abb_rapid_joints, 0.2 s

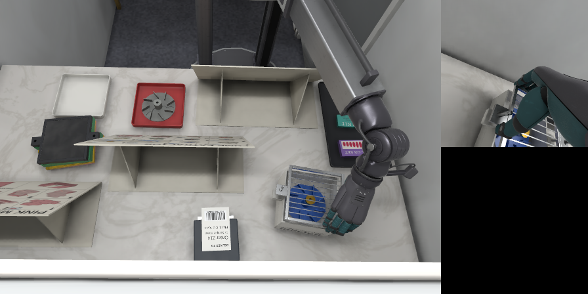R joints -15 89 297 -22 -62 41, 900 176 144, -5 1 -100, 93 -36 -5, 84, tips 16 -3 123, 20 96 121, 4 98 124, -12 101 119, -28 94 102. Torso joints 704. Base. Camera 1035 -163 902, -40 4 -92, 4 100 3
MoveAbsJ [-14.8,89.0,296.5,-22.2,-62.2,41.4], vmax, fine, tool0;
g_MoveTo 84.4;
Set_thumb [16.3,-2.6,123.4];
Set_index [20.4,96.1,121.2];
Set_middle [4.1,97.5,123.8];
Set_ring [-12.4,100.9,119.1];
Set_little [-27.7,93.8,102.4];
Set_torso [703.6];
Set_base [0.0,0.0,0.0];

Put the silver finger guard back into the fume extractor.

MoveAbsJ [-15.0,87.8,297.6,-22.7,-61.3,42.1], vmax, fine, tool0;
g_MoveTo 69.5;
Set_thumb [19.8,61.3,105.3];
Set_index [19.6,59.5,121.4];
Set_middle [5.1,77.8,123.6];
Set_ring [-11.8,90.2,121.1];
Set_little [-27.6,93.9,102.5];
